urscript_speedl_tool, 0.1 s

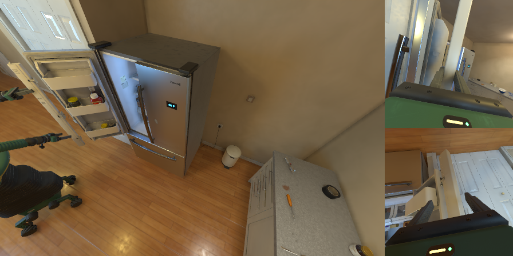R -1210 1097 840, 17 60 78, -97 -1 22, 92. L -1206 619 906, 92 -15 36, 37 0 -93, 30. Base. Camera 2131, 6 72 69, 100 -8 0

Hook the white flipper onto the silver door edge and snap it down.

speedl(in_tool([0.072, 0.052, 0.056, 0.57, 0.03, 0.43]), a=5) # right
rq_move(41) # right
speedl(in_tool([0.002, 0.001, -0.004, 0.00, 0.00, 0.00]), a=5) # left
rq_move(255) # left
set_base([0.000, 0.000, 0.00])
